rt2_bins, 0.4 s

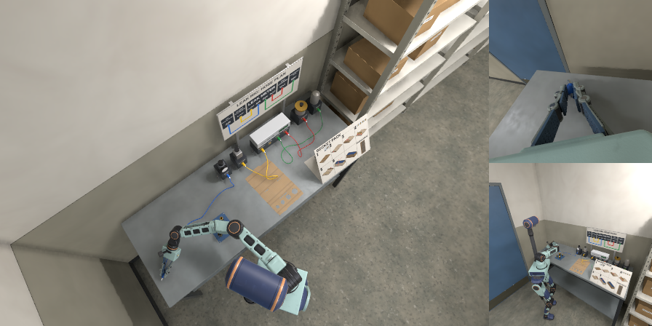R -156 679 919, -82 11 -56, 14 99 -1, 15. Base. Camera -28 107 2737, 34 17 -92, 31 -95 -6

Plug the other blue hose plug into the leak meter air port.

0 162 127 199 129 129 97 255 128 128 128
